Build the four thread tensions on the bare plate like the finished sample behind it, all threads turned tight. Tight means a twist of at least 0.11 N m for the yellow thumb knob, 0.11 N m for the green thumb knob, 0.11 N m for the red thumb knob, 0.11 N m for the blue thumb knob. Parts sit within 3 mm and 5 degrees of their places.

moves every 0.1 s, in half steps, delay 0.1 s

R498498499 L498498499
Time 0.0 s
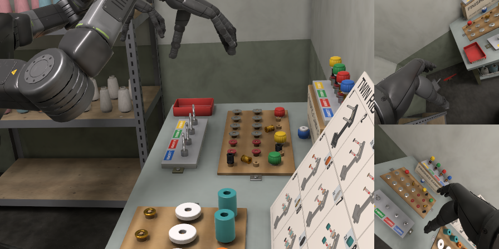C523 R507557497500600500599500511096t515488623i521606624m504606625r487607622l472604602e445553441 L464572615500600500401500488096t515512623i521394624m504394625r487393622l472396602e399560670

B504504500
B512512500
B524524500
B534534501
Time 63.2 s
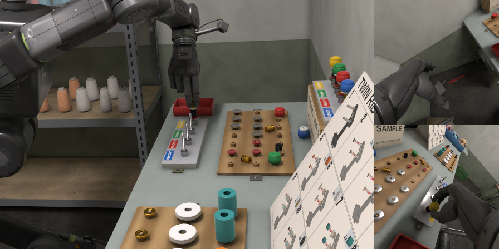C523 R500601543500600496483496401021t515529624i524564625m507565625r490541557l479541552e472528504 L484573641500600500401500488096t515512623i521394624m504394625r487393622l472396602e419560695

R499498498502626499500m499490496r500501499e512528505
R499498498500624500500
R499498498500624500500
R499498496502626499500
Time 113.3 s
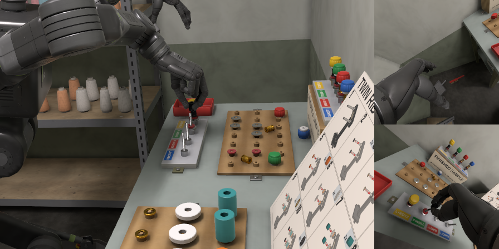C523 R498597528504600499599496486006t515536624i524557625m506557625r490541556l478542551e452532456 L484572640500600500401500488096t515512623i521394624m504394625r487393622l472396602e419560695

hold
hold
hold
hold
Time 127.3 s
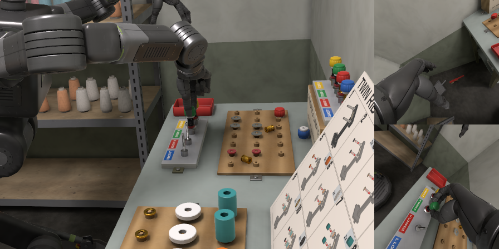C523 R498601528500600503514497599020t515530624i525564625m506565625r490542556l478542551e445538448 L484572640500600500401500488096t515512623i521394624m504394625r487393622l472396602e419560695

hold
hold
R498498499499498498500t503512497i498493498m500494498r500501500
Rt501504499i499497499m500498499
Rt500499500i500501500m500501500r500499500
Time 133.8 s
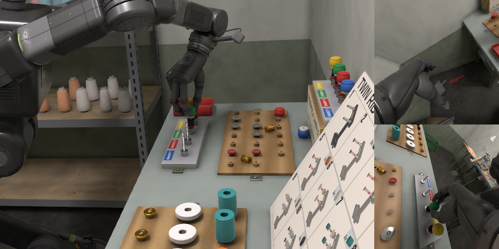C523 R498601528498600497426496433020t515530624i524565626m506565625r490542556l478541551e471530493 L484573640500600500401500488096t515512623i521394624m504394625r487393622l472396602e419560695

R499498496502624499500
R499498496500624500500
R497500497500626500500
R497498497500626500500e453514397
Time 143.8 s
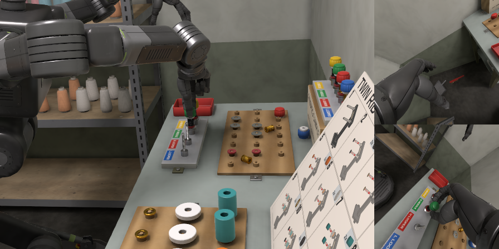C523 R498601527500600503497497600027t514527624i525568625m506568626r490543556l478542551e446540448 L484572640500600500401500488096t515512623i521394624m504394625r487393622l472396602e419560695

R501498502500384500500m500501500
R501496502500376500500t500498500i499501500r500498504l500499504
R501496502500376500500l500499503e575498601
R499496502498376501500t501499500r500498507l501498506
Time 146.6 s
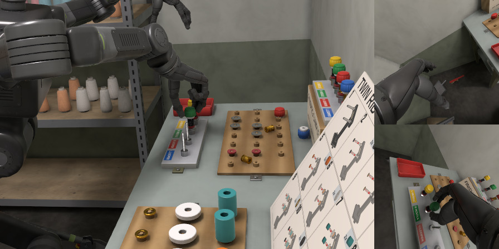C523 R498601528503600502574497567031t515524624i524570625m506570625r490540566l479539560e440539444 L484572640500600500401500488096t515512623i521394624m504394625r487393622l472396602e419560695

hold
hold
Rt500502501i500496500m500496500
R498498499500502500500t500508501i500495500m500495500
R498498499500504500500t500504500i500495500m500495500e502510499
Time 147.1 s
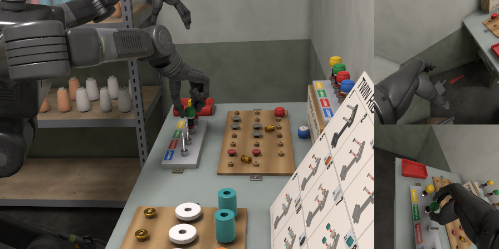C523 R498601528503600503571496570031t515524624i524570625m506569626r490540566l479539560e439539443 L484572640500600500401500488096t515512623i521394624m504394625r487393622l472396602e419560695

R498498501500508500500t500506500i500495500m500494500e503516497
R498498501500532500500t500504499i500498499m500497499e508522498
R496498501498560501500t501511497i499495498m500495497r500501498l500501498
R496500501498586501500t502518494i499493497m500492496r500500497l501500497
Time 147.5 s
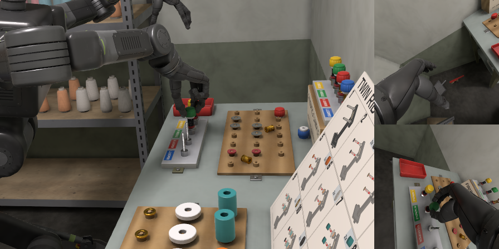C523 R498601528503600503576496564022t515528625i524565626m506565626r490540566l479539560e440541443 L484572640500600500401500488096t515512623i521394624m504394625r487393622l472396602e419560695

R499498502500602500500t502518494i498491498m500490496l501501497
R499498502499614498500i499490497r500500497l501501497
R499498502499620498500r500500497
R501498502500624500500l500500498
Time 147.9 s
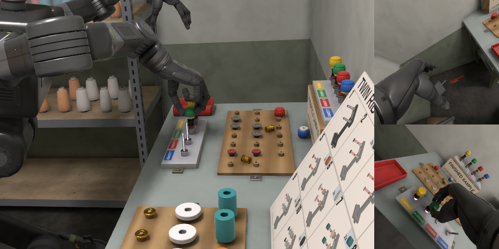C523 R497601528503600500600497507020t515531624i524566625m507566625r490540563l479540556e449538451 L484572640500600500401500488096t515512623i521394624m504394625r487393622l472396602e419560695

R501496502500626500500i498491498r500500497l500500498
R501498502500628500500e566470618
R501498502498626501500t503518494i498492498r500501497l500501498e546450620
R500496500500626500500e528448609
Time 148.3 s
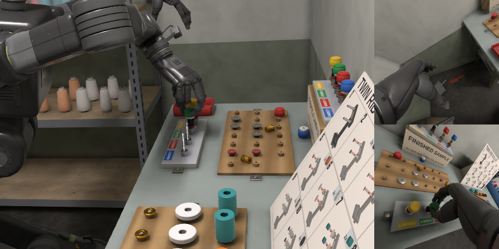C523 R498601528503600498573497431020t514530624i524564625m507565625r491540559l479540554e464533472 L484573640500600500401500488096t515512623i521394624m504394625r487393622l472396602e419560695

R500498500500628500500e518456599
R501498498500628500500r499501498l500501498
R501496498501626502500e518510549
R501498498502626501500
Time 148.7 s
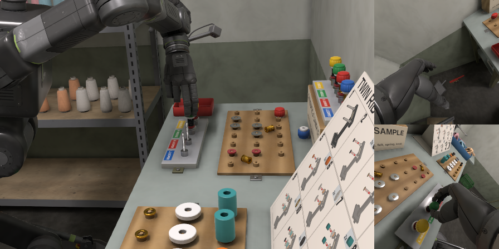C523 R498601528501600496498496400020t515530624i524565625m507565625r490541557l479541552e469526490 L484572641500600500401500488096t515512623i521394624m504394625r487393622l472396602e419560695

R501498496502624499500r500502499
R499498496502626499500e508524491
R499498496502626499500
R499498496502626499500
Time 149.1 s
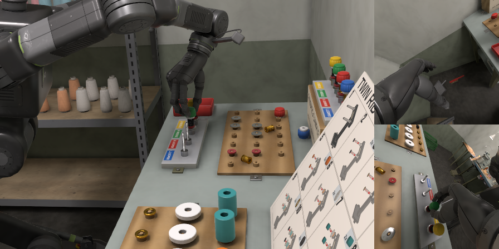C523 R498601528498600497424496435020t515530624i524565625m507565625r490543556l478542551e471531492 L484572640500600500401500488096t515512623i521394624m504394625r487393622l472396602e419560695

R498498494500624500500
R498498494500626500500
R496498495502624499500
R496498495502626499500e452518393
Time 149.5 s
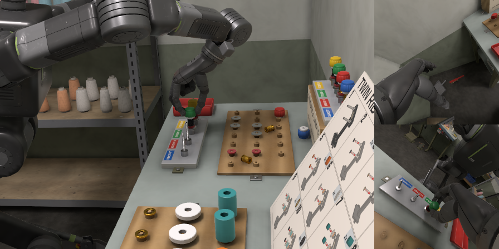C523 R498601528497600500401497512020t516530624i524565625m507565625r490543556l478542551e469534482 L484573640500600500401500488096t515512623i521394624m504394625r487393622l472396602e419560695

R496498495502626499500e440522386
R495498497500624500500
R495498497499624498500e420512398
R495498497501616498500e422518410
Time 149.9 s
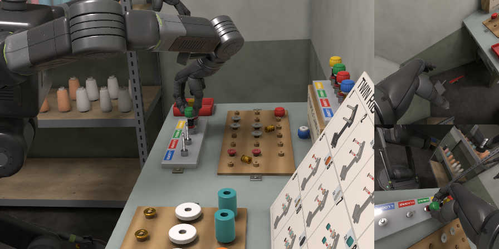C523 R498601528497600502443497582020t515530624i524565625m507565625r490543556l478542551e458536462 L484572640500600500401500488096t515512623i521394624m504394625r487393622l472396602e419560695

R495498497501606498500e428520425
R496496499501574498500e451518452
R496496501501538498500
hold
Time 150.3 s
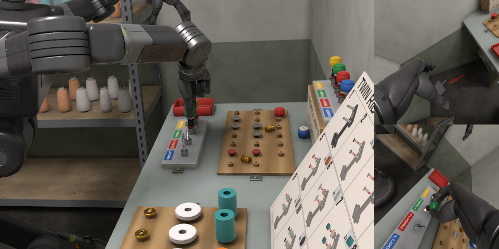C523 R498601527499600503508497600020t515530624i524565625m507565625r490543556l478542551e446539448 L484572640500600500401500488096t515512623i521394624m504394625r487393622l472396602e419560695

hold
hold
hold
hold
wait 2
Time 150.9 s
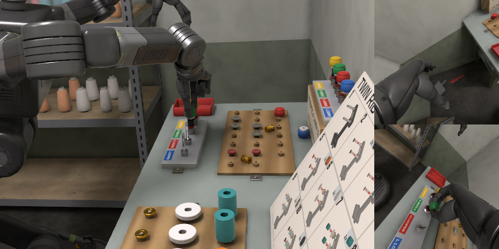C523 R498601528501600504512496599020t515530624i524565625m507565625r490543556l478542551e445540447 L484572640500600500401500488096t515512623i521394624m504394625r487393622l472396602e419560695

R496496501t501512497i499494499m499493498
Rt500504499i500498499m500498499
R496496501500498500500t500499500i500501500m500501500
R498496501500492500500t500499500i500502500m501502500
R498496501500466500500t500499500i500502500m500502500
R500498500498434501500t501498500i500503500m500502500
R500498500498404501500t501497500i500503500m500503500
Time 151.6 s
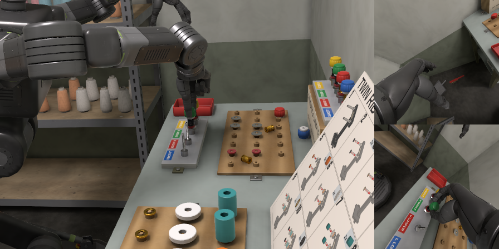C523 R498601528500600504504496600024t515528624i524567625m507568626r490543556l478542551e446541448 L484572640500600500401500488096t515512623i521394624m504394625r487393622l472396602e419560695

R502498499500386500500
R501498502500376500500t500497500r500498502l500499502e581504591
R499498502500376500500r500499504l500499503
R499496502500374500500r500498507l501497504
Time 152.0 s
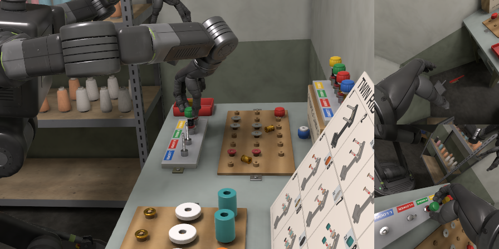C523 R498601527498600503439497579030t516525624i524570625m507570626r490543556l478542551e459543460 L484573640500600500401500488096t515512623i521394624m504394625r487393622l472396602e419560695

R498496501500374500500r500499506l501498505
R501498502498374499500r500500504l500500503e545490595
R499498502498374499500r500500502l500500503e531468591
R498498501498376499500r500500502e516454577
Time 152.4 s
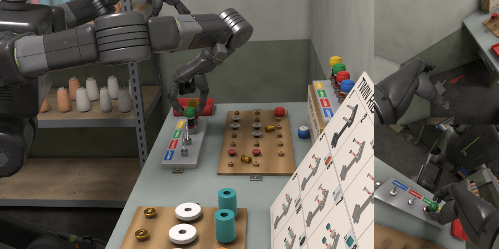C523 R498601528497600501400496507031t515524624i524570625m507571626r490541563l479539557e470543478 L484572640500600500401500488096t515512623i521394624m504394625r487393622l472396602e419560695

R498496499498376499500l501499502
R498498499498374499500r500500502
R498498501500374500500r500499501l500500501
R498500499500374500500e492474500
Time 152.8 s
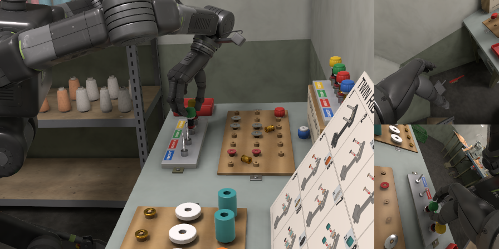C523 R498601528498600498428497431031t515524624i524570625m507571626r490541565l479539559e472536489 L484573641500600500401500488096t515512623i521394624m504394625r487393622l472396602e419560695

R498498499500374500500
R496496499499376498500
R496498499500376500500
R497500497500376500500
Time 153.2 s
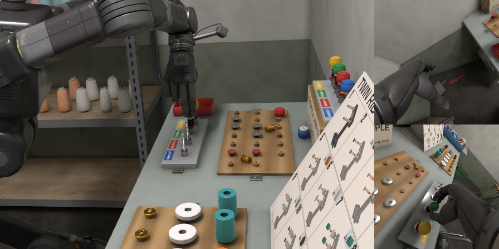C523 R498601529500600497503497400031t515524624i524570625m507571626r490540566l478539559e470531487 L484572641500600500401500488096t515512623i521394624m504394625r487393622l472396602e419560695

R497498497500376500500e460490420
R497498497500376500500
R497498497500376500500
R497500497500374500500e426528384
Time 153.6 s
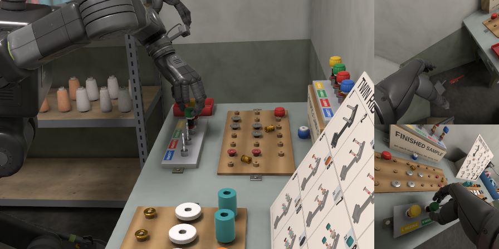C523 R498601529502600498576497435031t515524624i524570625m507571626r490540566l478539559e463530472 L484572640500600500401500488096t515512623i521394624m504394625r487393622l472396602e419560695

R496500495500376500500
R498498494499386498500
R499498496502396499500e428538423
R501500498502406499500
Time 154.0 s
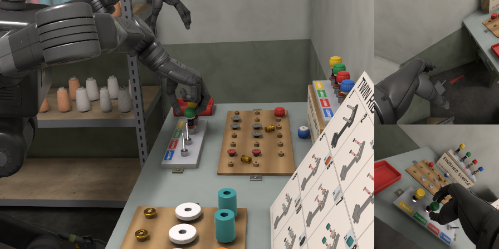C523 R497601528503600499599497510031t515524624i524570625m507571626r490540566l478539559e448536451 L484572640500600500401500488096t515512623i521394624m504394625r487393622l472396602e419560695

R501500498502414501500
R501498496502426499500
R501498498502452499500
hold
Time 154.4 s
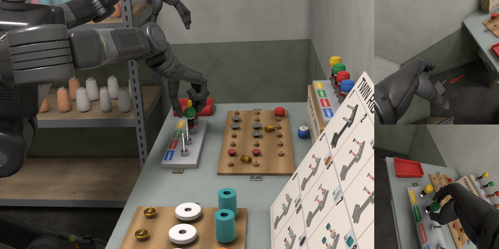C523 R497601528502600502577497564031t515524624i524570625m507571626r490540566l478539559e440541443 L484572640500600500401500488096t515512623i521394624m504394625r487393622l472396602e419560695

R500498500
hold
hold
hold
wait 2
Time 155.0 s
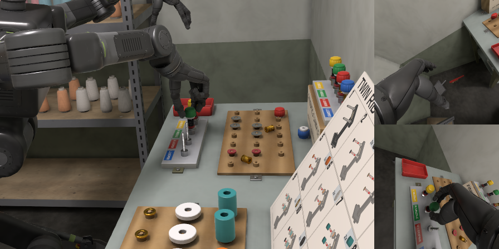C523 R497601528502600503571496570031t515524624i524570625m507571626r490540566l478539559e439542443 L484572640500600500401500488096t515512623i521394624m504394625r487393622l472396602e419560695

hold
R498500499t500503500i500497500m500496500
R498500499500502500500t500505500i500495500m500494500
hold
R498498501500506500500t499504500i500495500
R498498501500526500500t499504500i499500500m499499499e504484507
R498498499498548501500t500506498i499496499m499495498
